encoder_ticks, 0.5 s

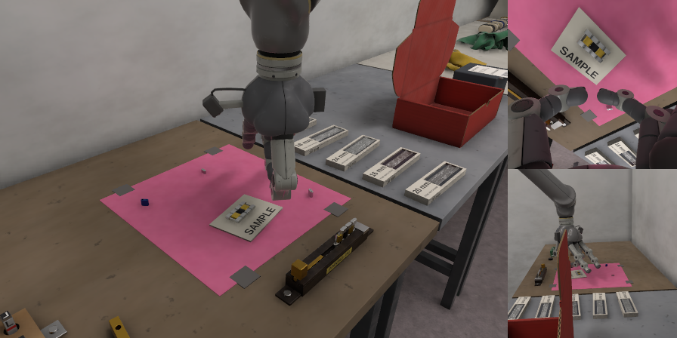R joints -24 33 -13 103 -6 53 42, 590 128 53, 1 -2 -100, 67 -75 2, 12, tips 0 -19 158, 30 124 157, 0 17 160, -30 122 159. Torso joints 687. Base. Camera 316 577 379, 50 -71 -49, -82 -58 0
1771,2418,1901,3220,1982,2647,2528,12,0,-19,158,30,124,157,0,17,160,-30,122,159,687,0,0,2048

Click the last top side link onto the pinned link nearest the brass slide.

1773,2594,1801,2937,2020,2814,2798,12,0,-18,157,30,124,157,0,16,159,-30,126,156,687,0,0,2048
